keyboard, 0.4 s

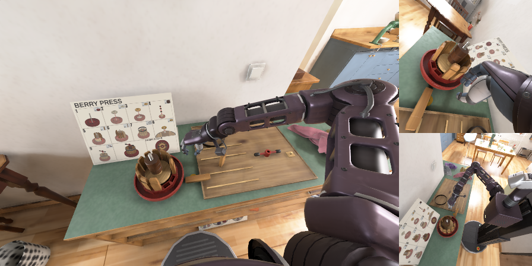R -31 425 292, -9 100 2, -98 -9 17, 22, tips 13 22 104, 20 56 105, 6 57 105, -9 34 55, -18 34 48. Base. Camera 1386, 0 74 68, 100 0 0

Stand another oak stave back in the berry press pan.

> d94 f7 w22 e20 j1 x1 ring 0 0 1
